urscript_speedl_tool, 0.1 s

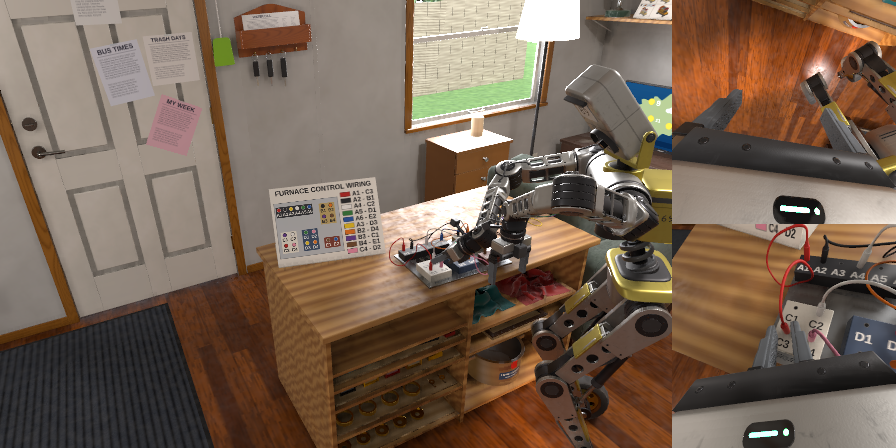R 307 902 1478, -61 65 46, 60 0 80, 20. L 469 820 1243, 0 100 0, 88 0 47, 110. Base. Camera 990, -2 45 89, 100 5 0

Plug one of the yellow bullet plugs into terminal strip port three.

speedl(in_tool([0.162, 0.012, -0.158, -0.20, -0.47, 0.26]), a=5) # right
rq_move(210) # right
speedl(in_tool([0.000, 0.000, 0.000, 0.00, 0.00, 0.00]), a=5) # left
rq_move(0) # left
set_base([0.000, 0.000, 0.00])
